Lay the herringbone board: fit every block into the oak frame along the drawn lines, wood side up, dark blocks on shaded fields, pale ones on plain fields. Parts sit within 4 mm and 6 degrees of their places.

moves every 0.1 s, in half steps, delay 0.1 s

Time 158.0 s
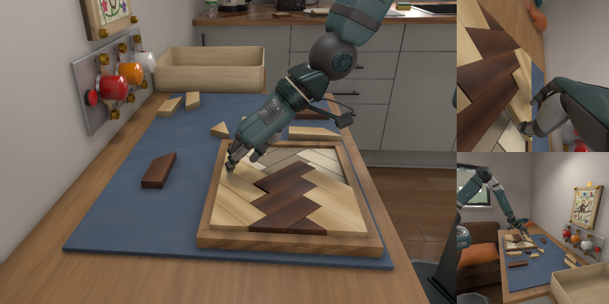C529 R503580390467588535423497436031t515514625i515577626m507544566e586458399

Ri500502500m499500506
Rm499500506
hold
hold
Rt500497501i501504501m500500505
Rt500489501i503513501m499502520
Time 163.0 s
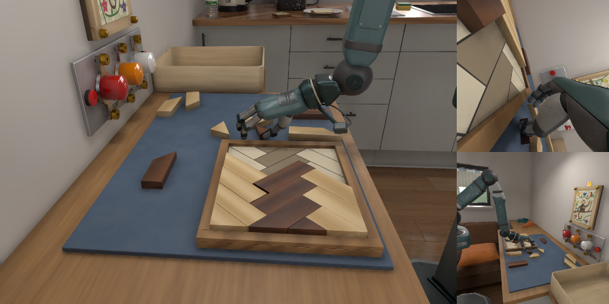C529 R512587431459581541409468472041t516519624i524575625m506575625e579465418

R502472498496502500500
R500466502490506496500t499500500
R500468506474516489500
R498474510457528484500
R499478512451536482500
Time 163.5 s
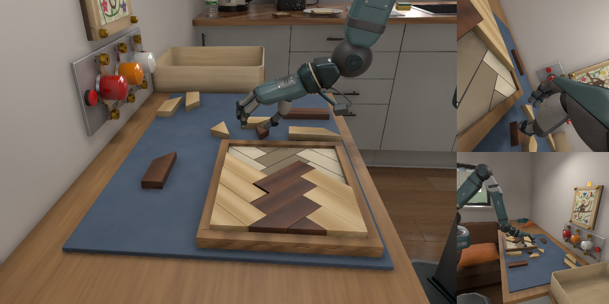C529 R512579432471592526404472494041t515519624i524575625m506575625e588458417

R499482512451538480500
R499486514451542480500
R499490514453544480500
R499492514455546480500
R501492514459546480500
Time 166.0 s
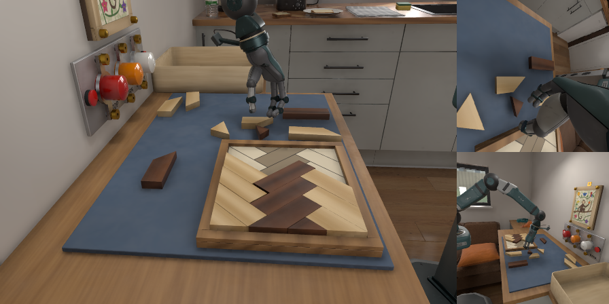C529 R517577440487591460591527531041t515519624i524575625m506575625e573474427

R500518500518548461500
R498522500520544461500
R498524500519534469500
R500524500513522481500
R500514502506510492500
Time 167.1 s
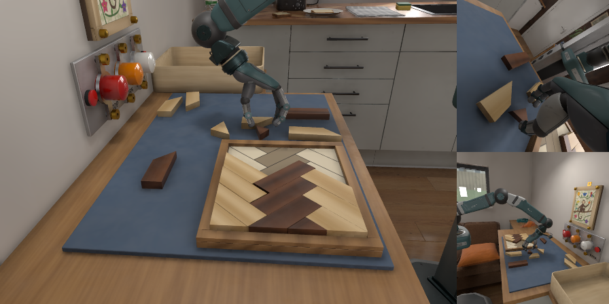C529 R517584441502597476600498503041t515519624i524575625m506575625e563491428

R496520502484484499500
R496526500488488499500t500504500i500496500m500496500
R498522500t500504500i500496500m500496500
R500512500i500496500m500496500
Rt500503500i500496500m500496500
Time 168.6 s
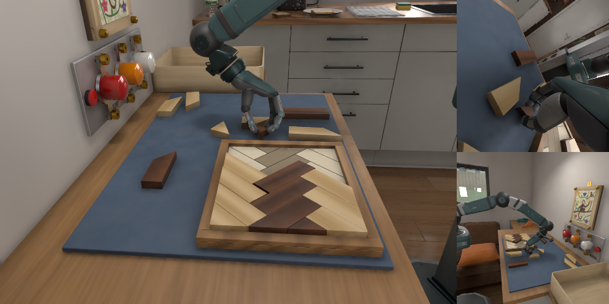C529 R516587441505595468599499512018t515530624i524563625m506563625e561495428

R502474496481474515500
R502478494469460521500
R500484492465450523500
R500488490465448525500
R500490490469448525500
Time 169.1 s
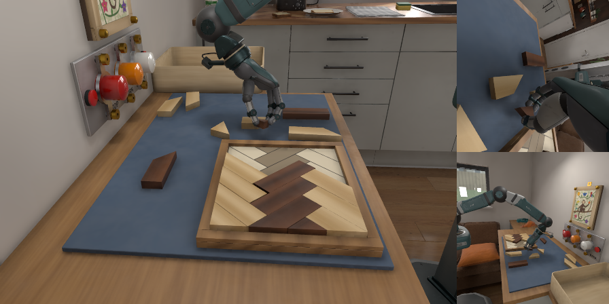C529 R516581438505584446587524544018t515530624i524562625m506562625e566486428

R498490490469448523500
R496492490471446523500
R496492490473444523500
R498492488473444523500
R495492486475442521500
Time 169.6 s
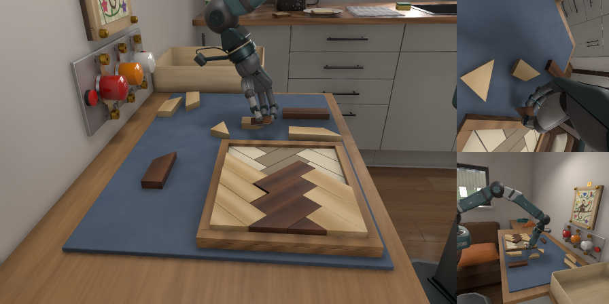C529 R516578434520570431548554569018t515530624i524562625m506562625e569480427

R495494486477442521500t501506499
R495494486479440521500
R495492486479440519500
R495494486481440519500
R495494486483440519500
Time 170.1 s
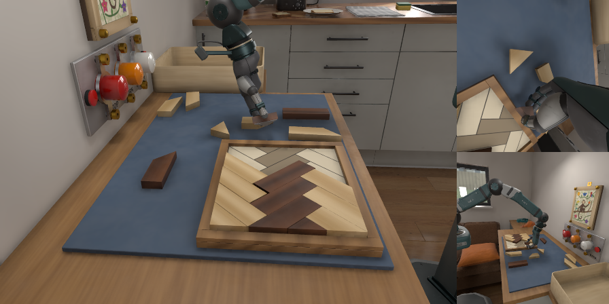C529 R516576431543562435502572570017t515530624i524562625m506562625e570477425

R495492484483438517500
R495492484485438517500
R495494484487438517500
R497494482487438517500
R499494480489436516500
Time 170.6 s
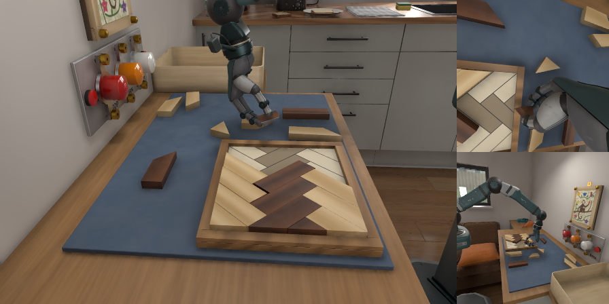C529 R515575427565563458455577546017t515530624i524562625m506562625e572474421

R499496482491436514500
R501498482491436514500
R499498482493436514500
R501500480493436512500
R503502480495436512500
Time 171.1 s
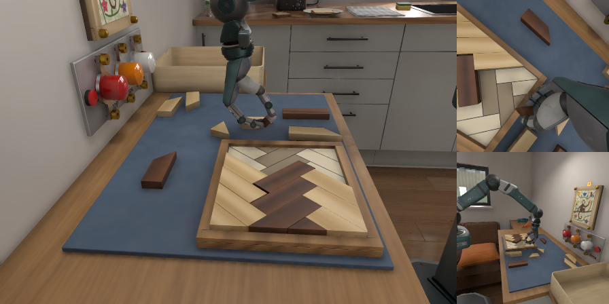C529 R515574423571571494430571504017t515530624i524562625m506562625e574470417

R503502482495436512500
R503500482497436512500
R503502480497436512500
R505502480499434512500
R507504482501434512500
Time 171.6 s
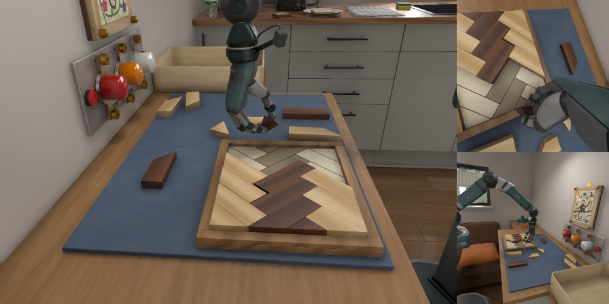C529 R516575419551579534436562455017t515530624i524562625m506562625e578466412

R509504484501436512500
R509504482502436512500
R509506484502434512500
R509508484504434512500
R509512486504436512500
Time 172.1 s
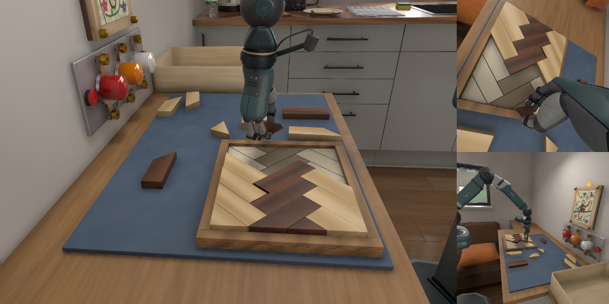C529 R517577415514581556467557425017t515530624i524562625m506562625e583460408

R509514486506440512500
R507516488506452510500t502505499i499497499m500497498
R504518494504468506500
R502512498502484502500
hold
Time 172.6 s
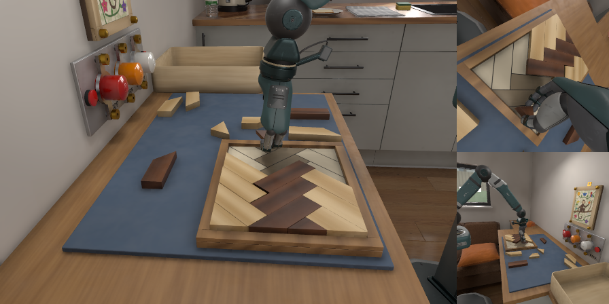C529 R517581413486579560492559420017t517530624i524562625m506562624e585459406

hold
hold
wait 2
Rt499506499m500498500
hold
hold
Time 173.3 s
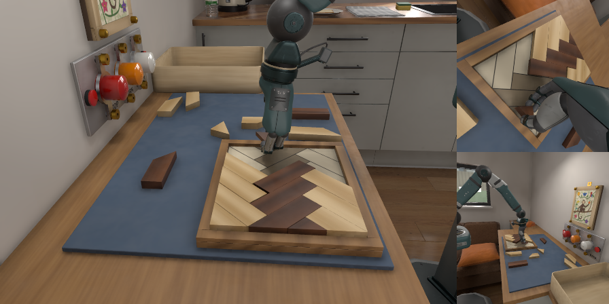C529 R517581413486579560492559420018t516530624i524562625m506562625e585459406

hold
R500500500500498494500
R498498500501496488500
R496498498501496484500
R498498498501496484500
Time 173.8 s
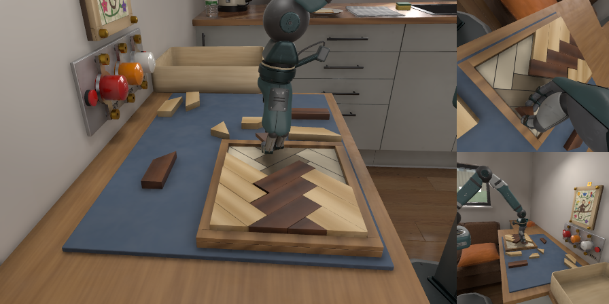C529 R517581413489579560497560420017t516530625i524562625m506562625e583461406

R500500500500498490500
R500504500500500496500
R500512500
R500518500
R500516500
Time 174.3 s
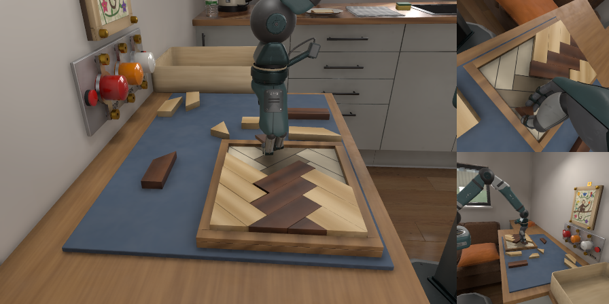C529 R517583413494580560502560420017t516530625i524562625m506562625e580463406

R500512500
hold
hold
hold
R500496500t500503500i500499500m500499500
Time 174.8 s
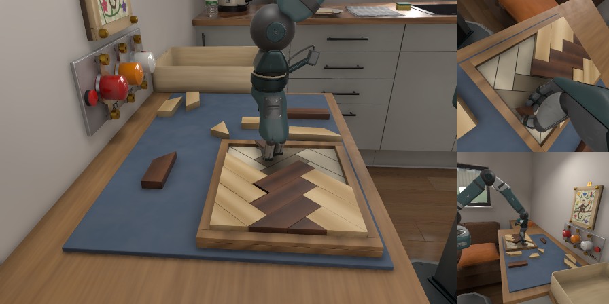C529 R517584413494580560502560420018t516530625i524562625m506562625e580464406

R500492500t500499500i500499500m500499500
R500492500t500498500i500502500m500502500
R500494500t500496500i500504500m500504500
Rt500492500i500509500m500510500
Rt500494500i500508500
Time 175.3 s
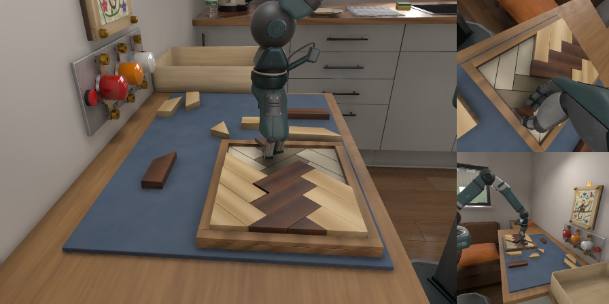C529 R517583413494580560502560420027t515525625i524567625m506567626e580463406

Rm500505500
hold
hold
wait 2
R498488502
R494478504
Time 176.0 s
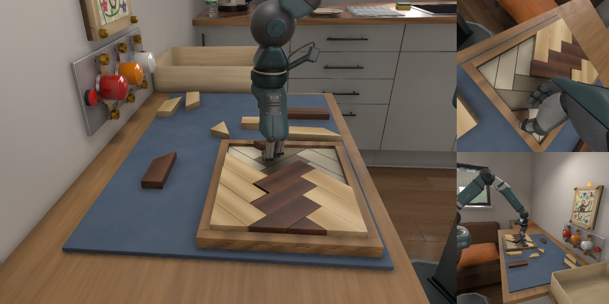C529 R517582413494580560502560420036t515521625i524572625m506572626e581462406

R485472513500502500500
R473476521500506500500
R465494527500508500500
R465516529500506500500
R477524519
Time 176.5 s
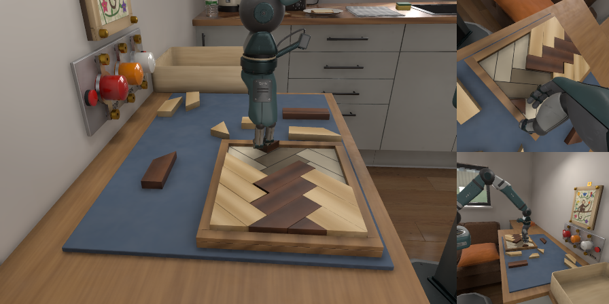C529 R511578418496580560498560420036t515521625i524572625m506572626e578465408

R490524508500502500500
R502514506
R508504508500502500500
R508500508
R506500504
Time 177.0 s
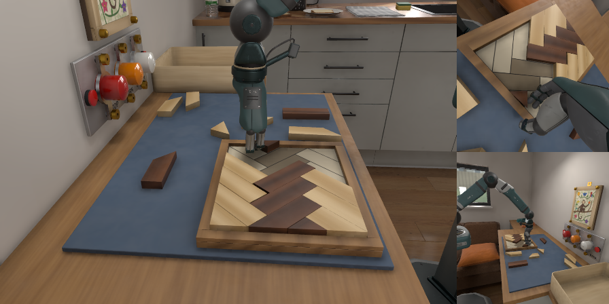C529 R510582421497580560497560420036t515521625i524572625m506572626e576467409

R502500502
R500498500
R498492500
R498488498
R498484498
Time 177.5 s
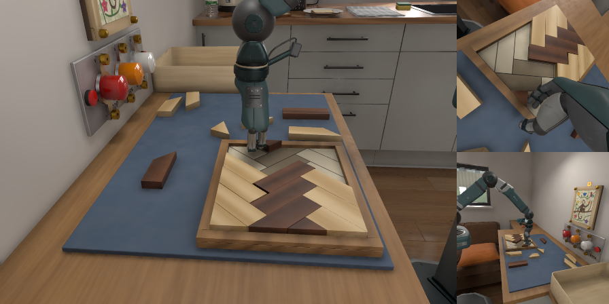C529 R510581421497580560497560420036t515521625i524572625m506572626e577466409

R500482498
R500480500
R500482500
R500488500
hold
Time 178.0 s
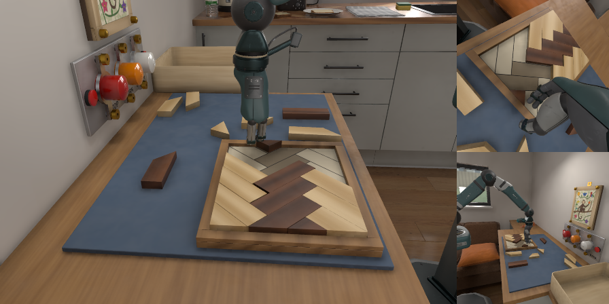C529 R510577421497580560497560420036t515521625i524572625m506572626e579464409

hold
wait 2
R500494500t500491500i500509500m500509500
R500488500
hold
hold
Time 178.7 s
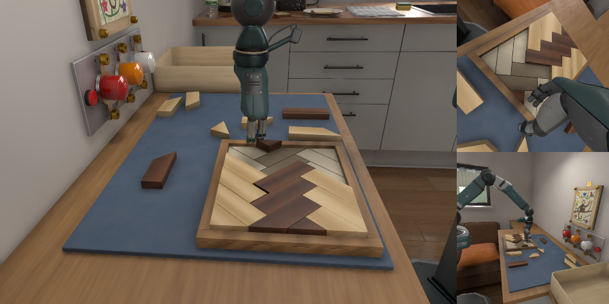C529 R510575420497580560497560420050t515514625i524580625m506580626e580463409

hold
hold
R502490498500508498500
R502482492500520494500
R503480486499538488500
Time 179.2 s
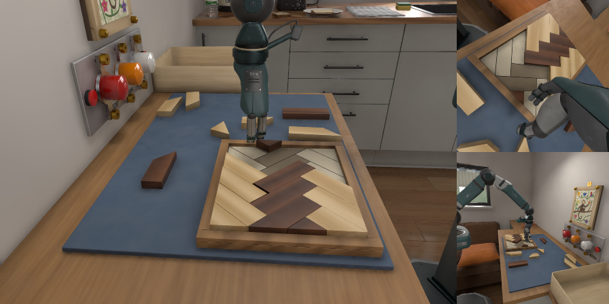C529 R510573420503580560493560420053t515513625i524581625m506581626e580463409

R505484482501552484500
R505488480503560480500
R505492480505562480500
R507496482507562482500
R509498482509562482500
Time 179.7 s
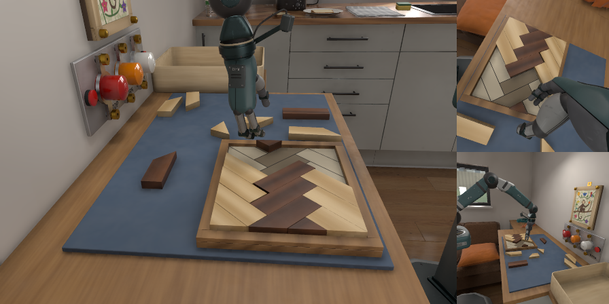C529 R514570414550573547461567437053t515513625i524581625m506581626e574469408

R509498484511560482500
R509500484513560479500
R509500484515560479500
R511502484517560481500
R511502484521558481500
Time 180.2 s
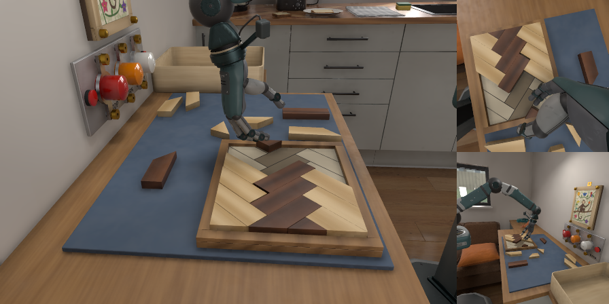C529 R518569408579558522449581470053t515513625i524581625m506581626e569476408

R513502485521558481500
R513502485525558481500
R515502485527556481500
R515504483527554481500
R515504483531552481500
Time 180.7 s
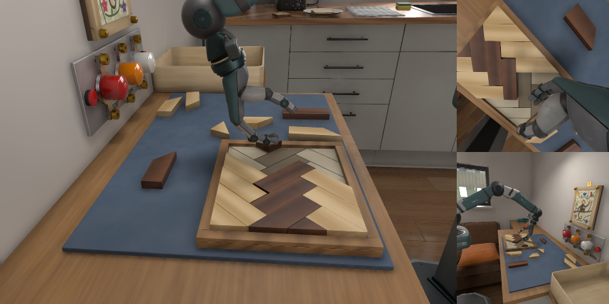C529 R522569402590540485463591519053t515513625i524581625m506581626e566480408

R517504483533552479500
R517502483535550481500
R517502481537548480500
R519504479539548480500
R519506479541546480500
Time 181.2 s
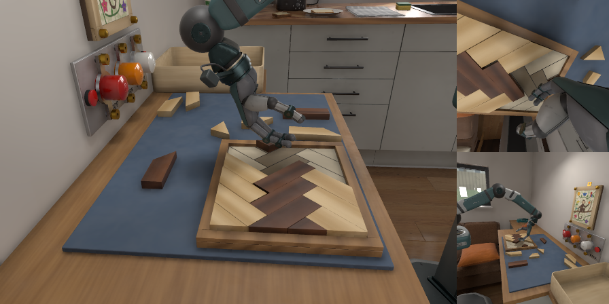C529 R527570396583534457498580559053t515513625i524581625m506581626e564483406

R519506479543544482500
R519512479545542482500
R519518477547538482500
R519528477547534482500
R515536479543528486500
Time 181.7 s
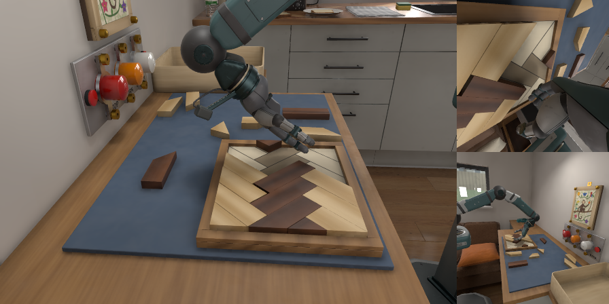C529 R531574391573542446531551581053t515513625i524581625m506581626e562487402

R509540488528518491500
R502536496
R496522496502500500500
R492508492
R494502492500498500500
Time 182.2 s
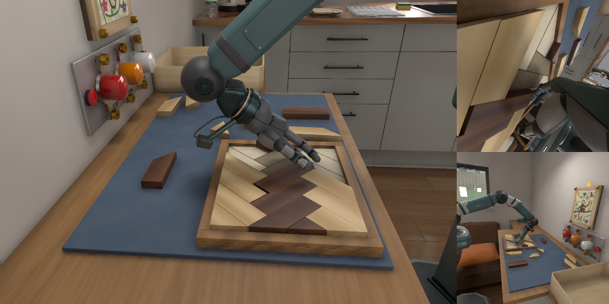C529 R531582388570547446539538584053t515513625i524581625m506581626e559493400

R494500494
Ri499499500
R500498500
R502494502
R502488502
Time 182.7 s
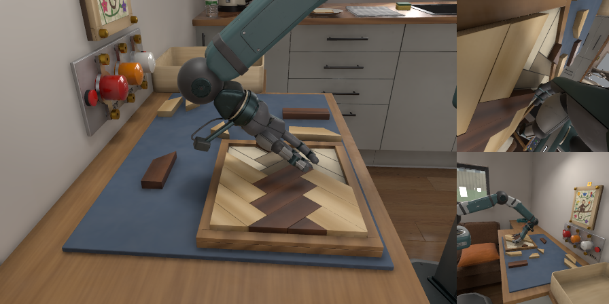C529 R531581388571546446538539584054t515512625i523581625m506581626e559494399

R502478502
R500472502
R500482500
R500494500
hold
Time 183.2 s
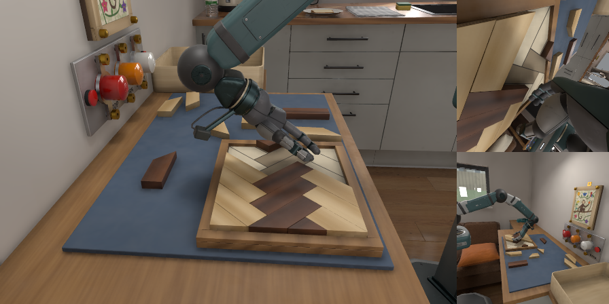C529 R531577388571546446538539584053t515512625i523581625m506581626e561491399

hold
R496488506494498504500t500502499i500499500m500499499
R491478514488496510500t500506499i500497500m500497499
R481474529477490523500t500501500i500499500m500499500
R472476541467482533500t500505500i500497500m500497500
R466480549464474542500t500501500i500499500m500500501
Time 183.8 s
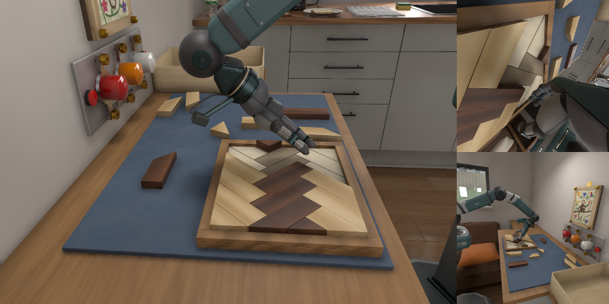C529 R528573392568548444528553580049t515515624i523579625m506579625e564483404

R464486552466470543500t500505500i500497500m500498500
R462490550472466545500t500501500i500499500
R462492548476464545500t500499500
R464494548482462545500i501500500
R464496548486460545500
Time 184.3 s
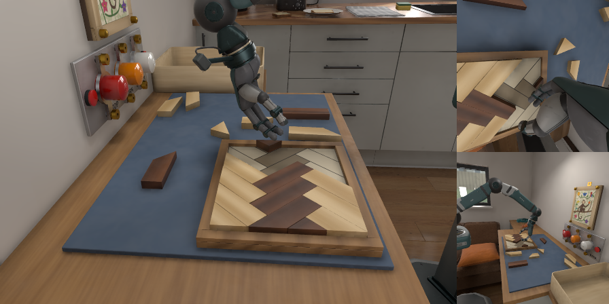C529 R518570406563559450479575562044t515518624i523577625m506577625e572472412

R466498545492458544500
R466502543496456546500
R466506543500454544500
R468508543506454542500
R468510543510454542500
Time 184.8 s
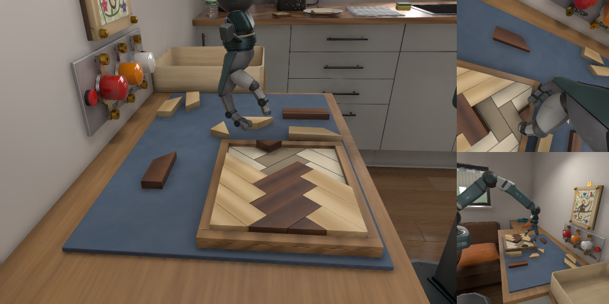C529 R508571420552580470430559539045t515517624i524577625m506577625e578465416

R470510543514454541500
R470512543520456541500
R470516543524456539500
R472518543528458537500
R472518543532458537500
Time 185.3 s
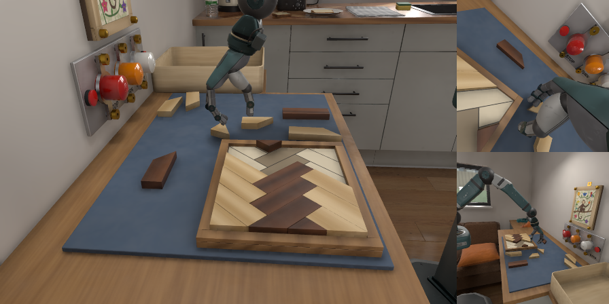C529 R499576432525597502403524510045t515517624i524577625m506577625e582463418

R474522541533462535500
R476528537533466531500
R481528529527476523500
R489526516517486513500
R496514508508494506500
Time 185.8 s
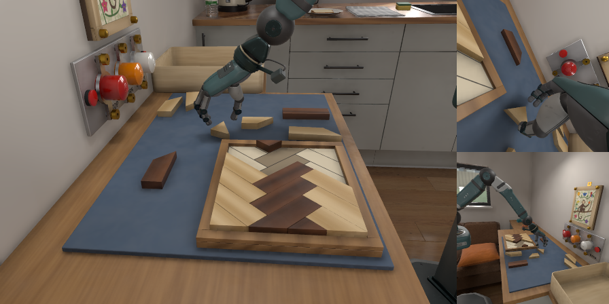C529 R491582443493594532401499483045t515517624i524577625m506577625e579466421

R500506502
hold
R500500500
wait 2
R500512500500500502500t500505500i500495500m500495500
R500524500
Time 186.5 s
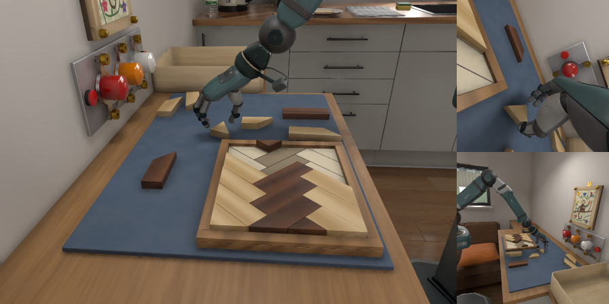C529 R491583443492594533402498482045t515517624i524576625m506577625e578467421

R500528500i500495500m500495500
R500524500t500504500i500495500m500495500
Ri500495500m500495500
R500504498t500504500i500495500m500495500
Rt499500500i499500500m501500500
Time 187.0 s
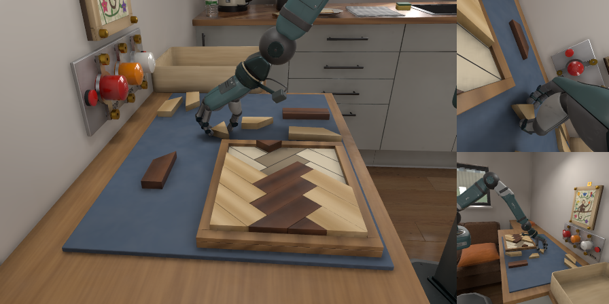C529 R491589443491594533402497482031t515522625i524568626m506569626e576469422

Rt500504499i499499499m500499499
Rt501505499
R500500500t501503500
R500496500
R500490500
R502480500498504498500t500503499
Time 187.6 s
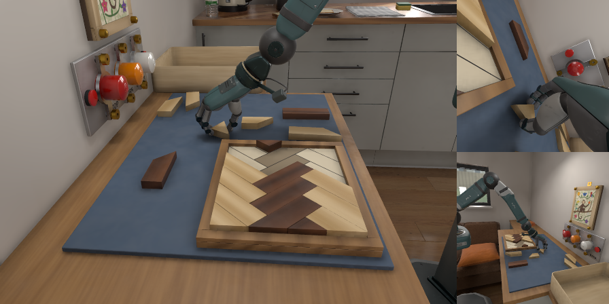C529 R491588443492594533402498482031t516523625i524569625m506569625e576469422

R508470498492508496500
R520468493478524495500
R532472489466538491500
R537478486461546488500
R539482484461550486500
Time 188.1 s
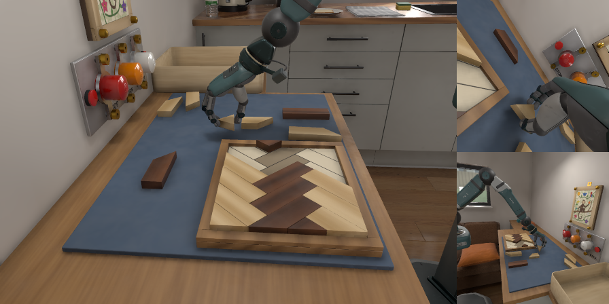C529 R499581439505599508401504512031t515523624i524569625m506569625e582463421

R541486484461554486500t500504500i500498500
R543488484463554486500
R543488484467554485500
R543490484469556485500t500505499i500497500m500498500
R545492484471558485500m500497500
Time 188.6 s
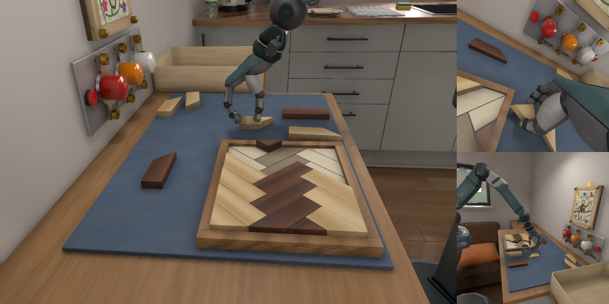C529 R509578434513596475417524551030t515523625i524568625m506569625e588458420

R545494484473558483500
R547494482475558483500
R547494480477560483500
R549496480479560481500
R549496480481560479500
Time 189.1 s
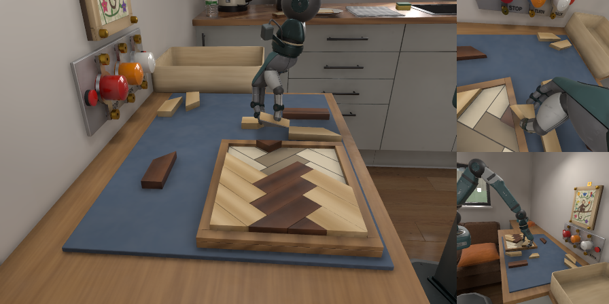C529 R522576428505586449459549577030t515524624i524568626m506568625e594454418

R549496478483560479500
R551496476487560479500
R551496476489562476500
R551498474493562476500
R551500472497560476500
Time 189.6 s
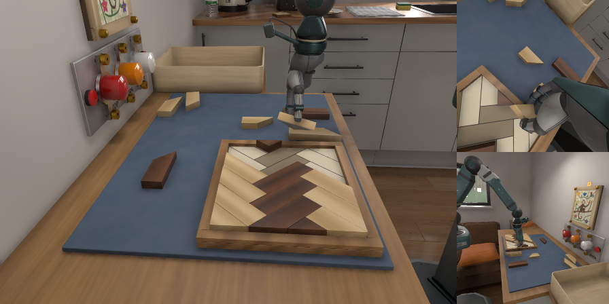C529 R535575421489580441517560578030t515524624i524568626m506568625e598451416

R553504472499560474500
R553508472503560472500
R549510472507556472500
R537514478507540480500
R523518487505524488500
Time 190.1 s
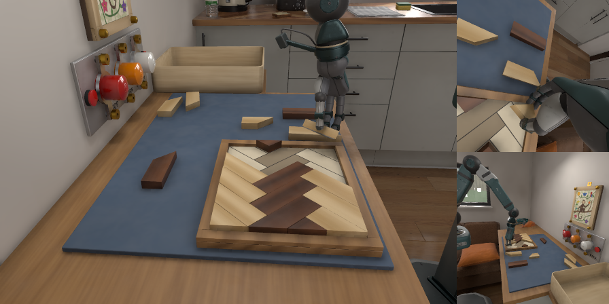C529 R547577414480585452564549559030t515524624i524568626m506568625e599450412

R512514496502512494500
hold
R500500500
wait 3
R500500500500500500500
hold
hold
R498500500500498496500
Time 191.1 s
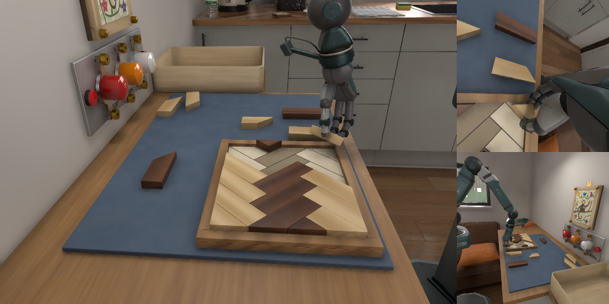C529 R549579414479586454569546556030t515524624i524568626m506568625e598451412

R498500500498496494500
R498508500
R502516500500500498500
R500514500
R500510500
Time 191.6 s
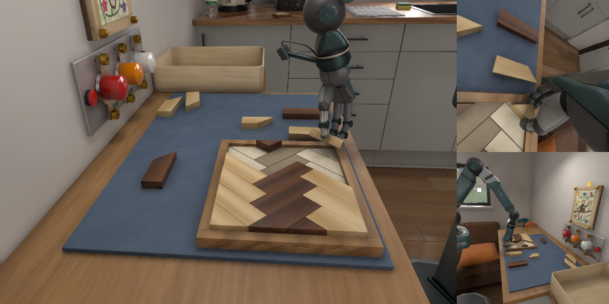C529 R549581413483587453569545557030t515524624i524568626m506568625e595453412

hold
hold
R500500500t501505499i499497499m500497499
hold
Rt501504499m500498499
